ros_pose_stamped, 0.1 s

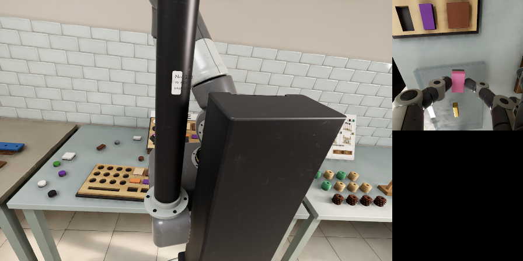R 370 53 104, 1 -12 -99, 94 -34 6, 21, tips 0 -22 176, 30 110 167, 0 22 178, -30 110 167. Base. Camera -347 206 689, 84 -27 -48, -24 -96 11
pose: {position: {x: 0.3695, y: 0.0535, z: 0.1037}, orientation: {x: 0.818, y: 0.571, z: -0.030, w: 0.055}}
gripper: {position: 0.0206}
thumb: {thumb_x: 0.0000, thumb_y: -0.0221, thumb_z: 0.1758}
index: {index_x: 0.0303, index_y: 0.1102, index_z: 0.1674}
middle: {middle_x: 0.0000, middle_y: 0.0217, middle_z: 0.1778}
ring: {ring_x: -0.0303, ring_y: 0.1102, ring_z: 0.1674}
base: {forward: 0.0000, left: 0.0000, turn_left: 0.000}

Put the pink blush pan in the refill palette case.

pose: {position: {x: 0.3435, y: 0.1073, z: 0.1036}, orientation: {x: 0.807, y: 0.588, z: -0.028, w: 0.049}}
gripper: {position: 0.0058}
thumb: {thumb_x: 0.0000, thumb_y: -0.0200, thumb_z: 0.1749}
index: {index_x: 0.0303, index_y: 0.1102, index_z: 0.1673}
middle: {middle_x: 0.0000, middle_y: 0.0178, middle_z: 0.1765}
ring: {ring_x: -0.0303, ring_y: 0.1102, ring_z: 0.1673}
